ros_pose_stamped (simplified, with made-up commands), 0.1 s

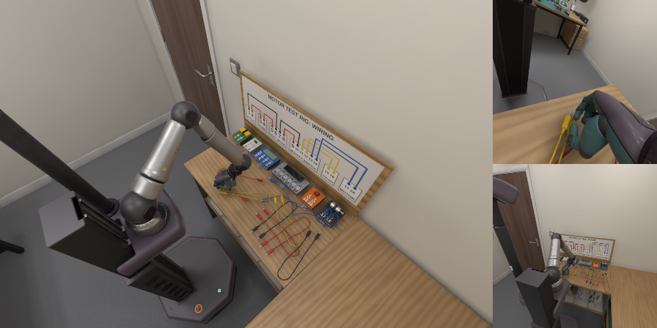R 396 65 845, -11 -9 -99, -65 76 0, 1, tips 17 34 107, 19 57 109, 6 44 74, -10 40 66, -22 39 59. Base. Camera 174 -523 1862, 33 50 -80, 78 -62 -7
pose: {position: {x: 0.3961, y: 0.0650, z: 0.8450}, orientation: {x: 0.348, y: -0.935, z: 0.024, w: 0.065}}
gripper: {position: 0.0011}
thumb: {thumb_x: 0.0173, thumb_y: 0.0342, thumb_z: 0.1067}
index: {index_x: 0.0186, index_y: 0.0571, index_z: 0.1085}
middle: {middle_x: 0.0064, middle_y: 0.0436, middle_z: 0.0739}
ring: {ring_x: -0.0096, ring_y: 0.0404, ring_z: 0.0659}
little: {little_x: -0.0217, little_y: 0.0392, little_z: 0.0593}
base: {forward: 0.0000, left: 0.0000, turn_left: 0.000}

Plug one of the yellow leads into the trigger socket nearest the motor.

pose: {position: {x: 0.3950, y: 0.0636, z: 0.8300}, orientation: {x: 0.348, y: -0.935, z: 0.024, w: 0.065}}
gripper: {position: 0.0002}
thumb: {thumb_x: 0.0173, thumb_y: 0.0362, thumb_z: 0.1067}
index: {index_x: 0.0186, index_y: 0.0516, index_z: 0.1080}
middle: {middle_x: 0.0063, middle_y: 0.0437, middle_z: 0.0740}
little: {little_x: -0.0216, little_y: 0.0391, little_z: 0.0593}
